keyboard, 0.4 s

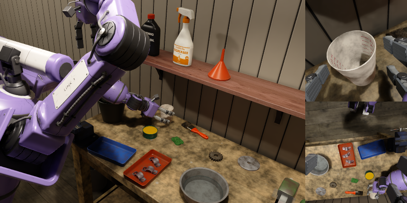R -178 295 856, 0 100 0, -52 0 86, 128. L 101 818 1357, 69 53 49, 55 6 -83, 104. Camera 881, 2 48 88, 100 -4 0

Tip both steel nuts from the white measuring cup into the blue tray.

L> d14 f11 w10 x38
